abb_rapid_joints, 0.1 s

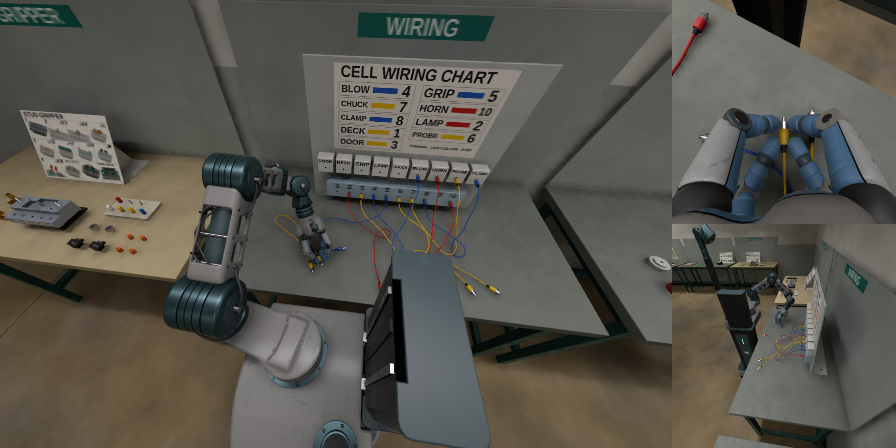R joints 12 81 50 92 46 61 -117, 60 -315 26, -32 50 -80, 90 -11 -43, 21, tips 0 -20 158, 20 0 158, 0 20 157, -20 0 157. Torso joints 591. Base. Head -83 52. Camera -51 88 736, 7 -62 -78, -99 -12 0
MoveAbsJ [12.1,81.3,50.4,91.8,45.8,60.8,-116.6], vmax, fine, tool0;
g_MoveTo 21.3;
Set_thumb [0.0,-20.1,157.6];
Set_index [20.1,0.0,157.5];
Set_middle [0.0,20.2,157.1];
Set_ring [-19.8,0.0,157.1];
Set_torso [590.8];
Set_base [0.0,0.0,0.0];
Set_head [-83.1,51.7];

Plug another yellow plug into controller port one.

MoveAbsJ [12.2,81.2,50.5,91.8,45.8,60.8,-116.6], vmax, fine, tool0;
g_MoveTo 18.4;
Set_thumb [0.0,-15.1,157.6];
Set_index [15.1,0.0,157.5];
Set_middle [0.0,21.2,157.1];
Set_ring [-20.8,0.0,157.1];
